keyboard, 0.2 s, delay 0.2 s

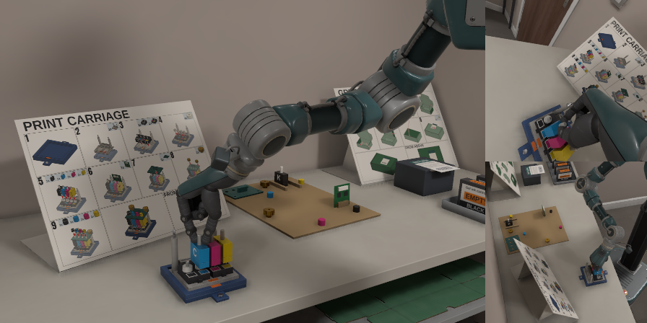R -71 351 801, -1 100 0, -90 -1 43, 0, tips 15 35 124, 16 55 126, 7 44 66, -10 37 59, -21 41 52. Base. Camera 445, 0 26 97, 100 -1 0

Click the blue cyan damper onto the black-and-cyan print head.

> z5 thumb 0 -2 0 index 0 2 0
